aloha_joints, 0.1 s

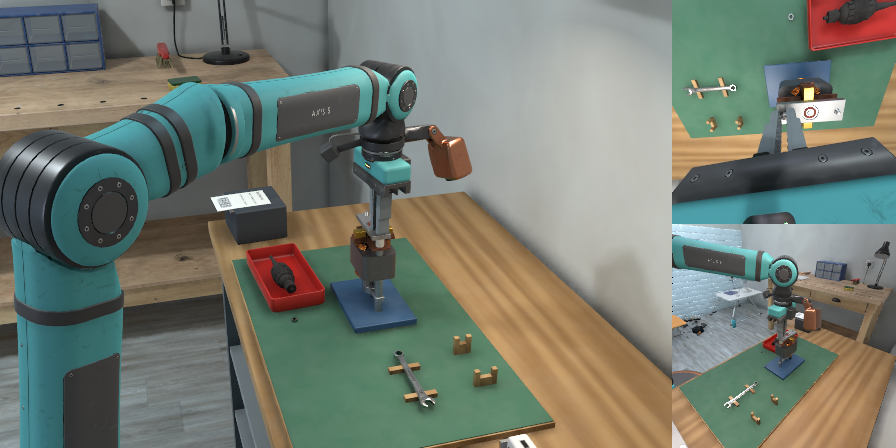R joints -39 4 92 0 84 29, 557 400 189, -1 1 -100, -18 98 1, 9. Camera 218 -686 728, 21 88 -43, 97 -24 -1
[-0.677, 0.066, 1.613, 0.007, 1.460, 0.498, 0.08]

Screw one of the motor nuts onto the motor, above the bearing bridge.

[-0.679, 0.067, 1.611, -0.002, 1.462, 1.086, 0.00]
